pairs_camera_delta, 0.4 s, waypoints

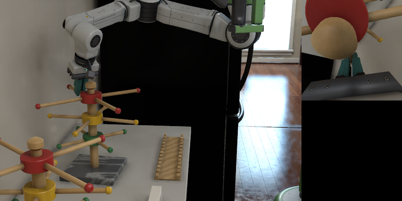R -253 -35 1535, -22 78 59, -84 16 -52, 11. Base. Camera 671, -1 -96 -28

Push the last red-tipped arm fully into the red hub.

position x=-2 y=-3 z=+3 rotation rx=+0.0 ry=+0.3 rz=+0.6 grip=+10 | base forward=+0 left=+0 turn_left=-0.1
